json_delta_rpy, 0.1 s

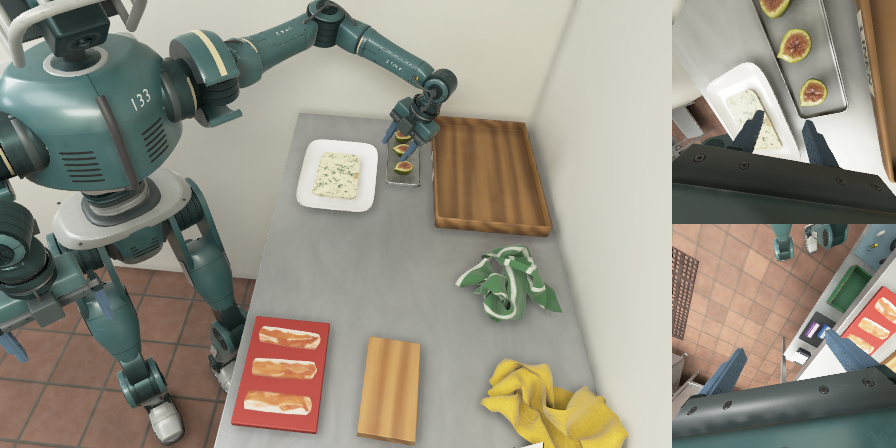R 369 -194 243, 0 0 -100, 0 100 0, 110. L 188 617 95, -31 -22 -93, 93 15 -35, 54. Base. Camera 914 -132 902, -54 42 -73, 59 80 3

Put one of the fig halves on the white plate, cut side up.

{"left": {"position": {"x": 2.0, "y": 6.4, "z": -0.4}, "rotation": {"roll": -0.3, "pitch": -2.7, "yaw": -2.7}}}
